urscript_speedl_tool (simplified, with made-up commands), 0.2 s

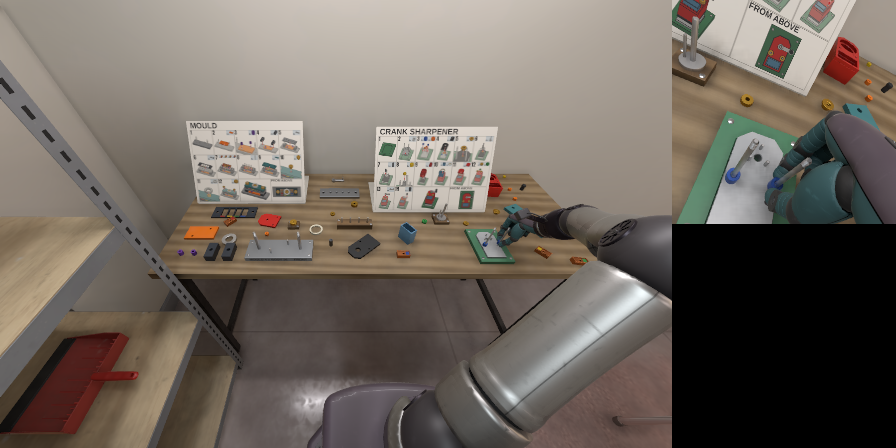R 522 595 524, -18 98 3, 18 0 98, 2, tips 16 34 125, 16 57 126, 6 44 66, -10 42 58, -22 41 53. Base. Head 0 45. Camera 1418, 0 71 71, 100 0 0

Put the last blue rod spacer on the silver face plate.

speedl(in_tool([-0.004, 0.000, 0.010, 0.00, 0.00, 0.00]), a=5)
rq_move(254)
set_thumb([0.000, 0.000, 0.000])
set_index([0.000, 0.000, 0.000])
set_middle([0.000, 0.000, 0.000])
set_ring([0.000, 0.000, 0.000])
set_little([0.000, 0.000, 0.000])
set_base([0.000, 0.000, 0.00])
set_head([0.00, 0.00])
